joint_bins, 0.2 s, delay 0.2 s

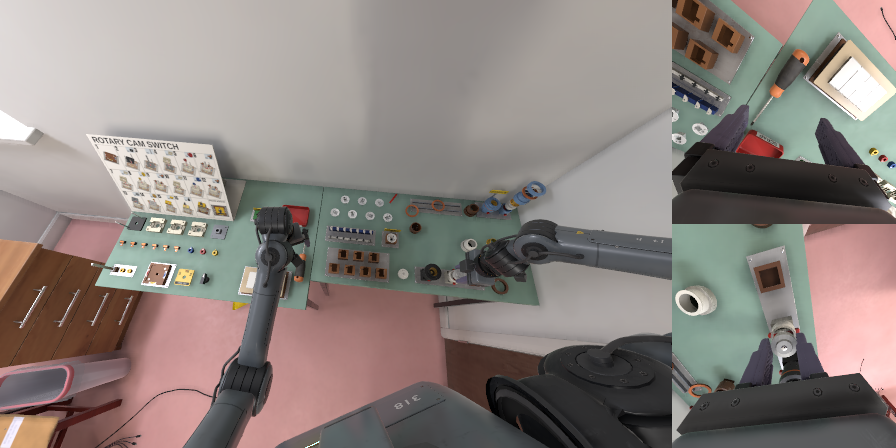R joints 19 97 -68 127 -44 -20 50, 203 -447 89, 0 0 -100, -88 47 0, 35. L joints 15 -4 -29 96 11 -111 19, 461 46 126, 0 0 -100, 0 100 0, 94. Torso joints 592. Base. Camera 215 -19 820, 37 -13 -92, -33 -94 0

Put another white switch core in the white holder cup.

127 125 127 125 130 127 126 73 128 128 128 128 128 128 128 255 128 128 128 128
